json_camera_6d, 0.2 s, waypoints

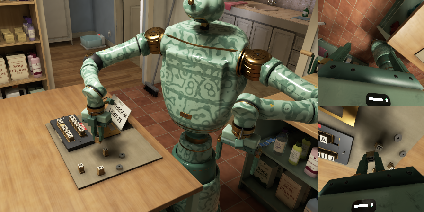R -253 129 1191, -4 87 49, 94 20 -27, 20. L 253 188 953, -4 87 49, -83 -31 47, 110. Base. Camera 799, 4 -87 -49
{"right": {"position": [-0.253, 0.129, 1.191], "rotation": [0.336, -0.445, 0.830, 0.941, 0.197, -0.275], "gripper": 0.020}, "left": {"position": [0.253, 0.188, 0.953], "rotation": [-0.562, 0.382, -0.734, -0.826, -0.307, 0.473], "gripper": 0.110}, "base": [0.000, 0.000, 0.000]}

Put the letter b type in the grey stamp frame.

{"right": {"position": [-0.270, 0.119, 1.205], "rotation": [0.696, -0.330, 0.638, 0.717, 0.366, -0.593], "gripper": 0.009}, "left": {"position": [0.253, 0.188, 0.954], "rotation": [-0.562, 0.382, -0.734, -0.826, -0.306, 0.473], "gripper": 0.110}, "base": [0.000, 0.000, 0.000]}
